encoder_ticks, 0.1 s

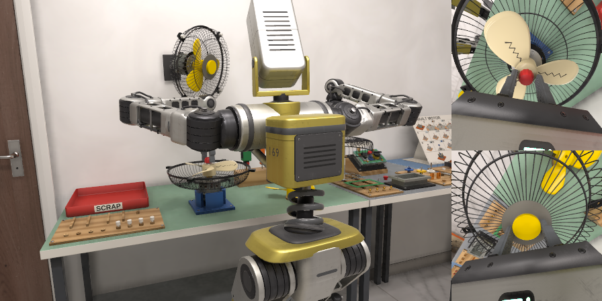R joints 145 89 -123 111 -81 110 -117, 327 -435 237, 0 0 -100, 65 76 0, 54. L joints 102 32 -92 105 101 -92 1, 410 92 190, 0 0 -100, 95 31 0, 37. Torso joints 380. Base. Camera -714 473 407, 92 -37 -16, -38 -92 -4
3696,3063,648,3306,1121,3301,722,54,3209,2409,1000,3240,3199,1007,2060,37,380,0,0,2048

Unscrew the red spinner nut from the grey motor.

3697,3062,649,3305,1122,3302,723,44,3195,2408,1017,3242,3189,993,1741,37,380,0,0,2048
